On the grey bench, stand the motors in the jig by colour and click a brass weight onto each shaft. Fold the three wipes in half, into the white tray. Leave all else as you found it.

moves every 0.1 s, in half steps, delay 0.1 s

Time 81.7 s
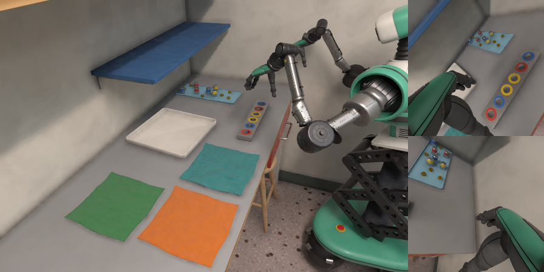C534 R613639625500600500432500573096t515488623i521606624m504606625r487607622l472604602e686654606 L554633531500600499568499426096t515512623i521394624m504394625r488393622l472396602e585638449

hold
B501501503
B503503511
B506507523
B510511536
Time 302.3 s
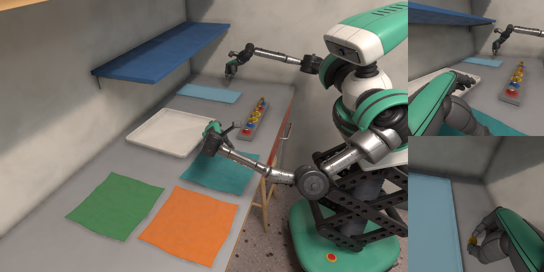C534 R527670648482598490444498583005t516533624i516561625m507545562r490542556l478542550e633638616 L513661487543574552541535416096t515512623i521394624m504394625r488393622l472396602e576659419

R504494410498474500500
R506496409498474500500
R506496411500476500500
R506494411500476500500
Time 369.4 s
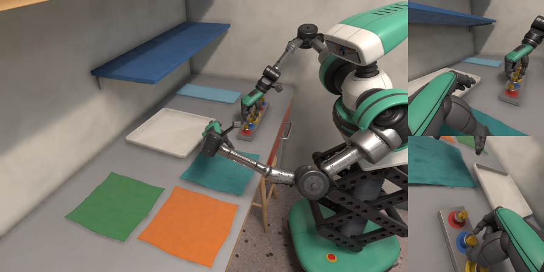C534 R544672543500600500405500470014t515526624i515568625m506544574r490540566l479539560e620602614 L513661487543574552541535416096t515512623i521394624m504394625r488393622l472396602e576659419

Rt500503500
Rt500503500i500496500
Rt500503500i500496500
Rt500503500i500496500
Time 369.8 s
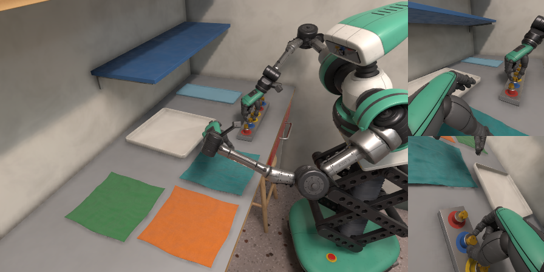C534 R544672543500600500405500470009t515530624i516564625m506544574r490540566l479539560e620602614 L513661487543574552541535416096t515512623i521394624m504394625r488393622l472396602e576659419

Rt500501500i500496500
Ri500499500
Rt501506498i501495498m500500499r500500499l500500499
Rt501512497i502490497m500500497r500500497l500500497
Rt501514496i502487496
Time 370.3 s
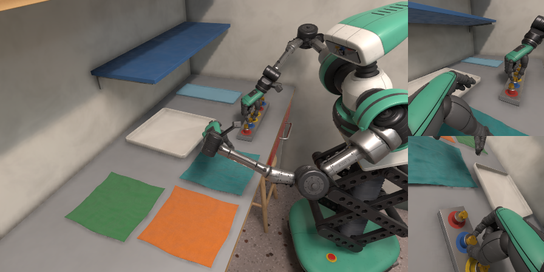C534 R544672543500600500405500470006t515531624i516561625m506544574r490540566l479539559e620602614 L513661487543574552541535416096t515512623i521394624m504394625r488393622l472396602e576659419

Rm500500497r500500497l501500497
Rt501513496i502487495m500500497r500500497l501501498
Rm500500497r500500497l501501498
Ri502487496m500500497r500500497l500500498
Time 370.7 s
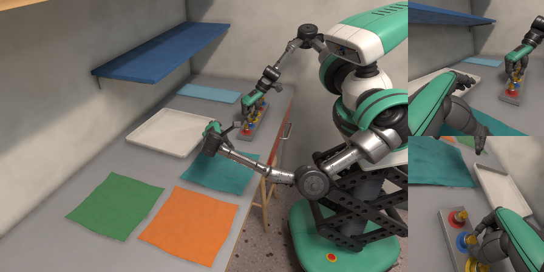C534 R544672543500600500405500470005t515532624i516561625m506544570r490540562l479540556e620602614 L513661487543574552541535416096t515512623i521394624m504394625r488393622l472396602e576659419

hold
Rm500500497r500500497l500500498
R502498500
R502496500498502500500
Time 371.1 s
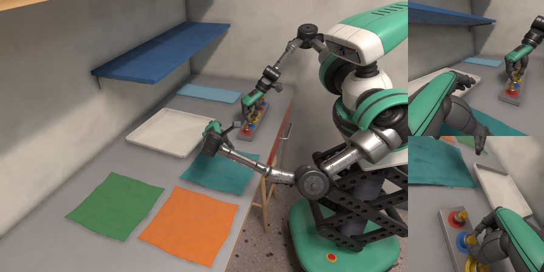C534 R544672543500600500405500470005t515532624i516561625m507544566r491540558l479540553e620602614 L513661487543574552541535416096t515512623i521394624m504394625r488393622l472396602e576659419

R502494500m500500497r499501499l500501498
hold
R500494500
Rm500501499r500501499l500501499
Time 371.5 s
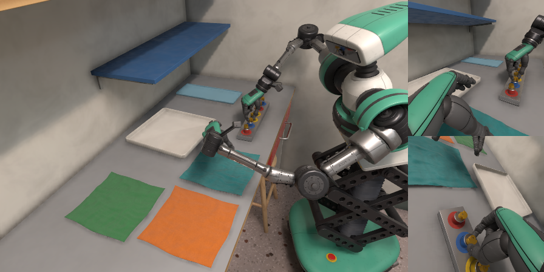C534 R544672543500600499404500471005t515532624i516561625m507544563r490541557l479541551e620603614 L513661487543574552541535416096t515512623i521394624m504394625r488393622l472396602e576659419

hold
hold
R500498498502498502500t502513496r500502499
R500500498
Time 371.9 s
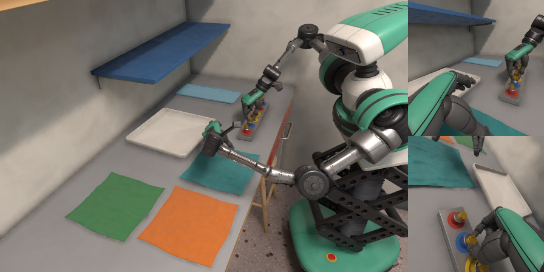C534 R544671543500600500405500470006t515532624i516561625m507545563r490542556l478542551e620602614 L513661487543574552541535416096t515512623i521394624m504394625r488393622l472396602e576659419

R502502498
R502504500
hold
hold
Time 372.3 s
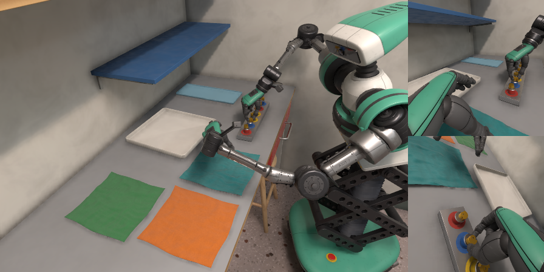C534 R544672543499600500405500470006t515532624i516561625m507545563r490543556l478542551e620602614 L513661487543574552541535416096t515512623i521394624m504394625r488393622l472396602e576659419

R500500500
hold
hold
hold
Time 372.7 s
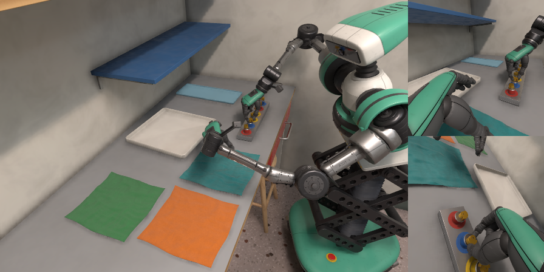C534 R544672543499600500405499470006t515532624i516561625m507545563r490543556l478542551e620602614 L513661487543574552541535416096t515512623i521394624m504394625r488393622l472396602e576659419

Rt501507498i501493498
R500500500500500498500t500499500i500499500
Ri500501500
Rt500499500i500502500
Rt500499500i500502500
Rt500498500i500503500
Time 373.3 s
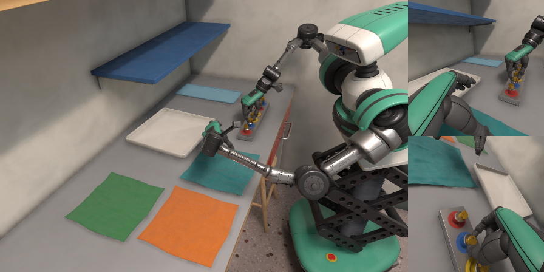C534 R544672543500600500405500470009t515530624i516563626m507545563r490543556l478542551e620602614 L513661487543574552541535416096t515512623i521394624m504394625r488393622l472396602e576659419

Rt500492500i499507500m500498503r500499504l500499503
Rt500493500i499507500m500499506
R500498500t500495500r500498507l501498506
R500494500t500499500m500500506l500499503
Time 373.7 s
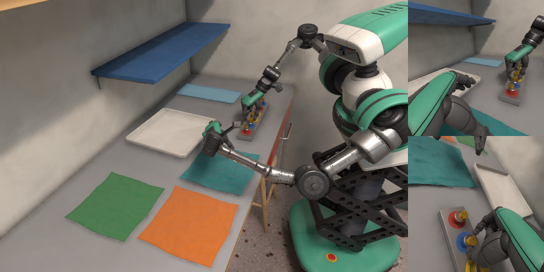C534 R544672543500600500405500470018t515523624i515570626m507544567r490542559l478541553e620602614 L513661487543574552541535416096t515512623i521394624m504394625r488393622l472396602e576659419

R500488500m500500502r500500503
R500482500m500500502r500500502l500500502e506506504
R502476504m500500502r500500502
R505476510500502500500
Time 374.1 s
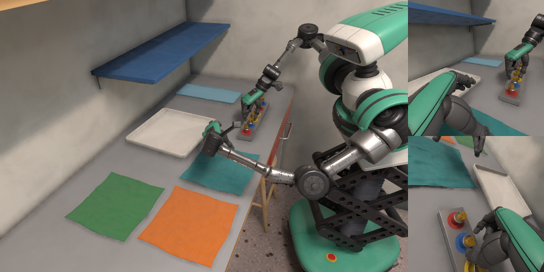C534 R544670543500600500405500470019t515523624i515571626m507544571r490541564l478540557e621603615 L513661487543574552541535416096t515512623i521394624m504394625r488393622l472396602e576659419

R505476520m500500502r500500502l500500502
R510484533m499500502
R515490545
R517500547l501499501
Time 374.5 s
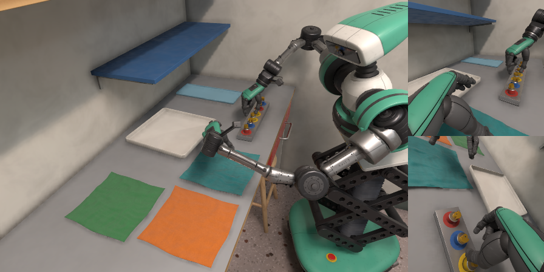C534 R546666548500600500404500471019t515523624i515571626m506543573r490541566l478540559e628609617 L513660487543574552541535416096t515512623i521394624m504394625r488393622l472396602e576659419

R515506541m500500501
R510508529500500500500
R505506516
R502502506
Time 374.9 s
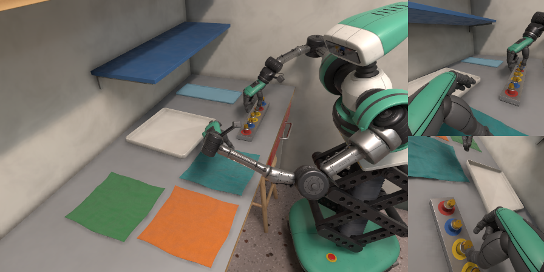C534 R548667556500600500404500471019t515523624i515571626m506543574r490541566l479539560e635618619 L513661487543574552541535416096t515512623i521394624m504394625r488393622l472396602e576659419

hold
hold
R500506500500498502500
R502514502
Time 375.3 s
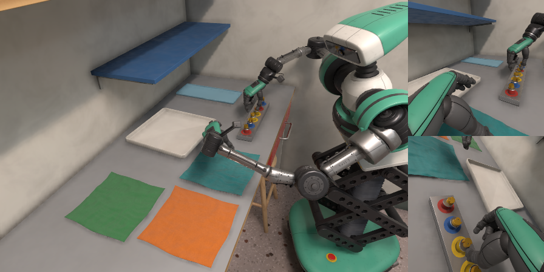C534 R548668556500600500404500470019t515523624i515571626m506543574r490541566l479539560e636619619 L513661487543574552541535416096t515512623i521394624m504394625r488393622l472396602e576659419

R502518502500498500500
R502516500
R500514500
R500512500
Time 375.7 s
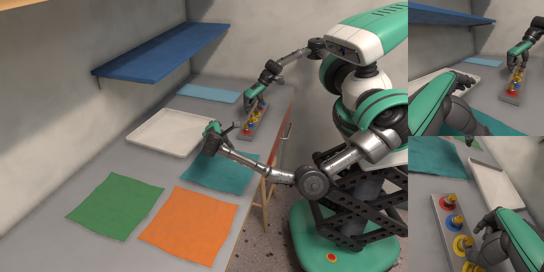C534 R549671556500600500405500470019t515523624i515571626m506543574r490541566l479539560e636620619 L513661487543574552541535416096t515512623i521394624m504394625r488393622l472396602e576659419

R500508500
R500504500
R500502500
hold
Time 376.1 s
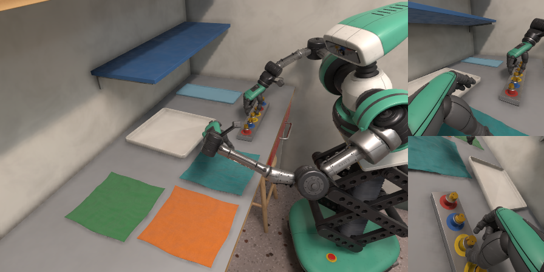C534 R548672556500600500405500470019t515523624i515571626m506543574r490541566l479539560e636620619 L513661487543574552541535416096t515512623i521394624m504394625r488393622l472396602e576659419

hold
Rt500502500i500496500
Rt500504500i500494500
Rt500504500i500494500
Rt500504500i500494499
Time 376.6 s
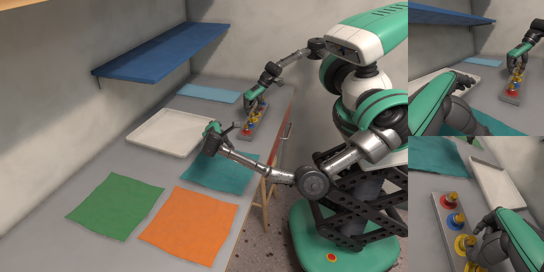C534 R548672556500600500405500470013t515526624i515566626m506543574r490541566l479539560e636620619 L513661487543574552541535416096t515512623i521394624m504394625r488393622l472396602e576659419

Rt500504500i500494500
Ri500495500
Rt500504500i500495500
Rt500499500i500498499
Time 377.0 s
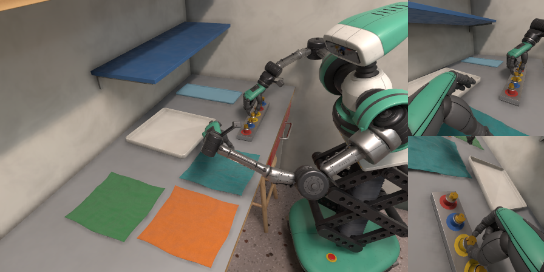C534 R548672556500600500405500470008t515529624i515561626m506543574r490541566l479539560e636620619 L513661487543574552541535416096t515512623i521394624m504394625r488393622l472396602e576659419

Rt500505499i501493498m500500499r500500499l500500499
Rt501510497i502489496m500500497r500500497l500500497
Rt501515496i502486496l501500497
Rm500500497r500500497
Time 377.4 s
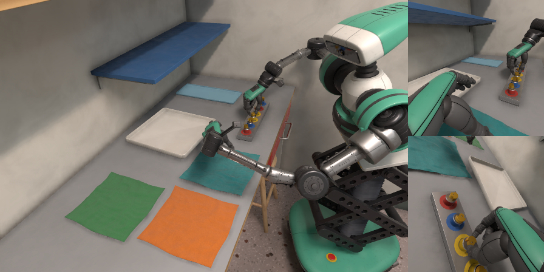C534 R548672556500600500405500470006t515530624i516559625m506543572r490541564l479539557e636620619 L513661487543574552541535416096t515512623i521394624m504394625r488393622l472396602e576659419

Ri502487496m500500497r500500497l501501497
Rt502514496m500500497
Rm500500497r500500497
Rm500500497r500500497l500500498
R502498500
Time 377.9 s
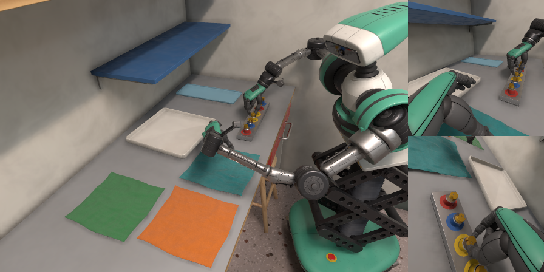C534 R548672556500600500405500470006t515530624i516559626m506544568r490541560l479540554e636620619 L513661487543574552541535416096t515512623i521394624m504394625r488393622l472396602e576659419

R502496500m500500497r499501497l500500498
R502494500
R500494498m500500497l500501499
R500494498t502512497i502489496r500501498l500501499
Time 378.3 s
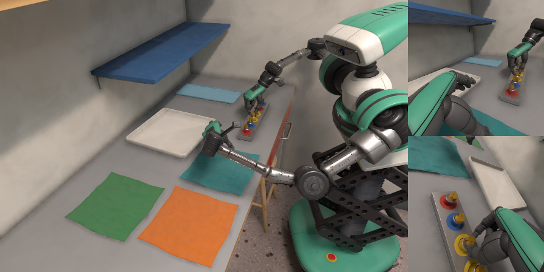C534 R549672556500600500405500470006t515530624i516559626m506544565r490541557l479540552e636620619 L513661487543574552541535416096t515512623i521394624m504394625r488393622l472396602e576659419

Rt501507498i501493498m500501498
Rt501506498i501495498r500501499l500501500
Rm500501501r500501501
Ri501494498
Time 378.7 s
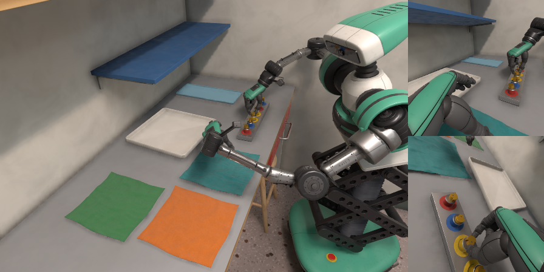C534 R548671556500600500405500470007t515530624i516560625m506545563r490542556l478541551e636620619 L513661487543574552541535416096t515512623i521394624m504394625r488393622l472396602e576659419

Rr500500501
hold
hold
R502500502502502500500
R502502502
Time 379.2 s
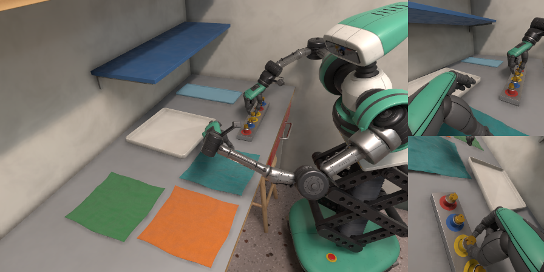C534 R549671556500600500405500470007t515530624i516560625m506545564r490542557l478541552e636619619 L513661487543574552541535416096t515512623i521394624m504394625r488393622l472396602e576659419

hold
R500502500500500498500
R500502500
hold
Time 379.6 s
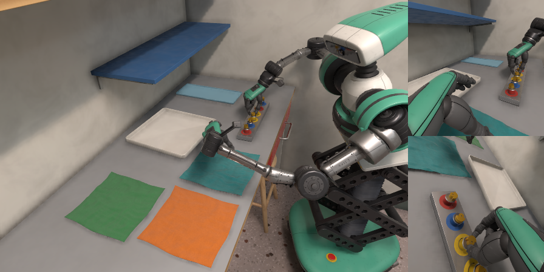C534 R549672556501600501404501470007t515530624i516560625m506545564r490542557l478541552e635619619 L513661487543574552541535416096t515512623i521394624m504394625r488393622l472396602e576659419

hold
Ri501493498
Rt501507499i501492498
hold
Rm500500499r500501499
R502500500t500504499i500496499
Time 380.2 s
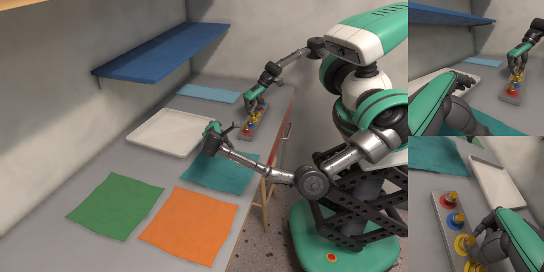C534 R549672556501600501404501470007t516530624i516560626m506545564r490542557l478541552e635619619 L513661487543574552541535416096t515512623i521394624m504394625r488393622l472396602e576659419

R502500498498500502500t500500499i500500499m500500501r500499500
Rt500499500i500501500m500500501r500499501
R500500500t500498500i500502500
R500500500t500498500i500502500
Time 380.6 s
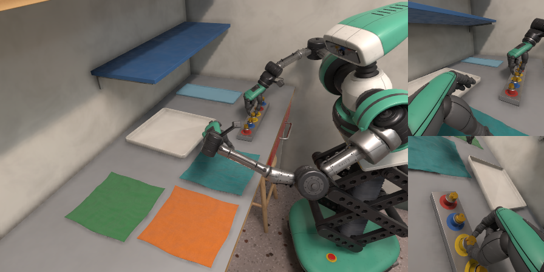C534 R549672556500600500404500470009t515529624i515562626m506545565r490542558l478541552e636620619 L513661487543574552541535416096t515512623i521394624m504394625r488393622l472396602e576659419

Rt500497500i500503500
Rt500494500i500508500m500499503r500500502l500499501
Rt500496500m500498504r500498503l500500503
Rm500500503r500499506l500498505
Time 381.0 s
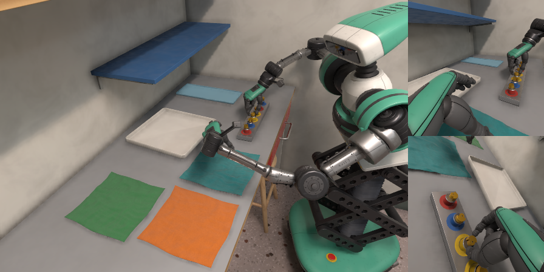C534 R549672556500600500404500470016t515524624i516567626m506544566r490542559l478541552e636620619 L513661487543574552541535416096t515512623i521394624m504394625r488393622l472396602e576659419

R500496500500498500500m500500506r500499505l500499503
R500492500m500500506r500500504
R500484500m500499504l501500502
R502476500m500500502r500500502
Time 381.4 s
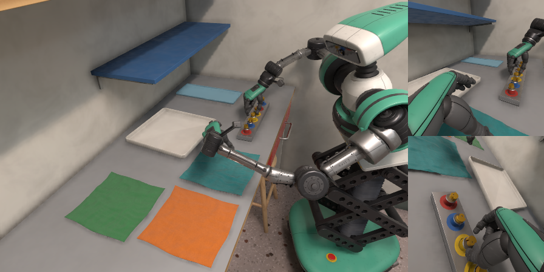C534 R549672556500600500405500470019t515523624i516571626m507543573r490540564l478540556e636620619 L513661487543574552541535416096t515512623i521394624m504394625r488393622l472396602e576659419

R502472502500504498500
R502474506500508498500l500500502
R505482512500516496500
R509488517500522496500
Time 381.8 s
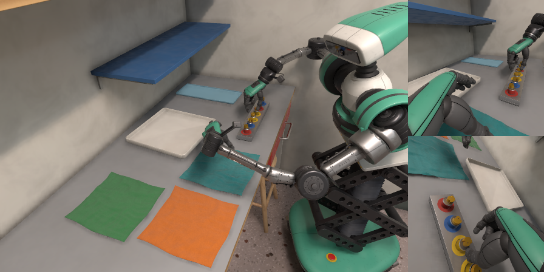C534 R549667557501600500404501473019t515523624i516571626m507544574r490540566l479540559e637620619 L513661487543574552541535416096t515512623i521394624m504394625r488393622l472396602e576659419

R511492521502528494500
R512494523502532494500l500499500
R512498525501534492500
R514500525499534492500
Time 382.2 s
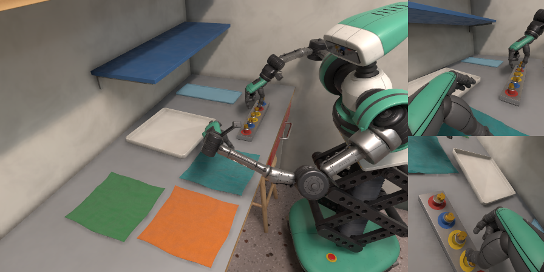C534 R551665561504600499400504493019t515523624i516571626m507544574r490540566l478539559e638622619 L513661487543574552541535416096t515512623i521394624m504394625r488393622l472396602e576659419

R514502525501532492500
R514504525502532494500
R512506523502530494500
R509506521502528494500
